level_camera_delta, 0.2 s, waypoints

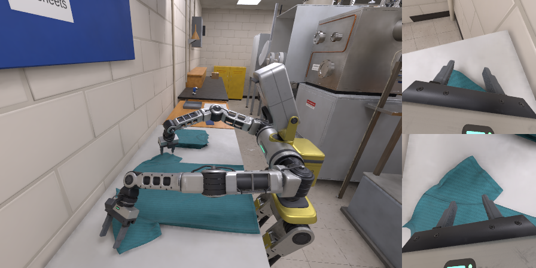R -189 568 992, -16 94 31, 89 0 46, 59. L -291 594 428, -33 80 -51, -84 0 54, 66. Base. Camera 1501, 2 41 91, 100 -4 0

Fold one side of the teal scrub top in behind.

R500500502501498501497 L514493508504503498497 B500500500
